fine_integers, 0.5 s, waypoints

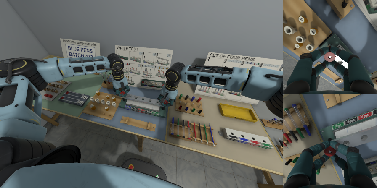R 479 -35 101, 0 0 -100, 32 95 0, 0, tips 19 -6 129, 19 7 130, -19 8 130, -19 -7 130. L 477 241 103, 0 0 -100, 72 -70 0, 2, tips 19 9 129, 19 -10 130, -19 -5 130, -19 6 130. Base. Head 15 50. Camera 128 21 568, 62 17 -77, 26 -97 0
47913,-3456,10051,-5141,-30992,27,0,1923,-561,12938,1857,688,12959,-1857,796,13011,-1857,-726,12982,47748,24102,10261,28920,12204,-48,231,1914,879,12935,1857,-972,13047,-1857,-498,12961,-1857,611,12964,0,0,0,2631,8711

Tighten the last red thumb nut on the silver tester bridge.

47933,-3476,10099,-21092,-23249,-28,0,1850,531,12396,1857,-1038,11922,-1857,-1255,11918,-1857,1181,11901,47940,24201,10355,30256,-8378,-46,0,1839,-75,12524,1857,1174,11869,-1857,1273,11981,-1857,-1224,11973,11,-1,-1,2627,8698
